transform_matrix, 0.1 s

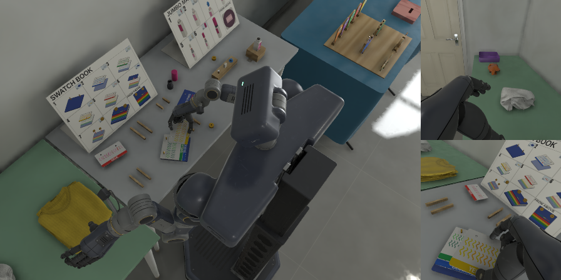R 429 -98 885, -18 33 -93, 88 47 -1, 41, tips 15 8 124, 15 83 126, 6 45 63, -10 43 55, -22 42 50. L 302 486 1112, 62 27 -73, 22 -96 -17, 96, tips 15 12 123, 21 -106 124, 4 -106 125, -13 -107 122, -28 -104 102. Base. Camera -141 498 2226, 28 -41 -87, -77 -63 5
right matrix: -0.435 0.882 -0.184 0.429 0.817 0.472 0.332 -0.098 0.379 -0.006 -0.925 0.885; gripper: 0.041; thumb: 0.015 0.008 0.124; index: 0.015 0.083 0.126; middle: 0.006 0.045 0.063; ring: -0.010 0.043 0.055; little: -0.022 0.042 0.050
left matrix: 0.751 0.218 0.623 0.302 0.057 -0.962 0.268 0.486 0.658 -0.165 -0.735 1.112; gripper: 0.096; thumb: 0.015 0.012 0.123; index: 0.021 -0.106 0.124; middle: 0.004 -0.106 0.125; ring: -0.013 -0.107 0.122; little: -0.028 -0.104 0.102
base: 0.000 0.000 0.000

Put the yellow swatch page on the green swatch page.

right matrix: -0.477 0.856 -0.201 0.430 0.790 0.517 0.329 -0.060 0.386 -0.001 -0.923 0.868; gripper: 0.026; thumb: 0.016 0.022 0.123; index: 0.016 0.069 0.124; middle: 0.006 0.044 0.063
